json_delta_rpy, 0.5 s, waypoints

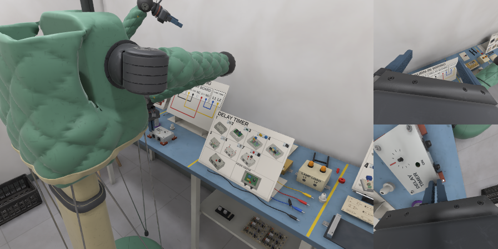R 471 252 58, 0 0 -100, -98 18 0, 8. L 728 245 656, 74 -45 -51, -56 -82 -9, 110. Base. Camera -373 -815 840, 65 59 -49, 67 -74 -1

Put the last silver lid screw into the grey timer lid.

{"right": {"position": {"x": -0.3, "y": 0.3, "z": -3.2}, "rotation": {"roll": -0.1, "pitch": 0.1, "yaw": -28.9}, "grip": 0.00}, "left": {"position": {"x": 0.1, "y": 0.1, "z": -0.1}, "rotation": {"roll": 0.1, "pitch": 0.0, "yaw": 0.0}}, "base": {"forward": -0.1, "left": 0.0, "turn_left": 0.0}}
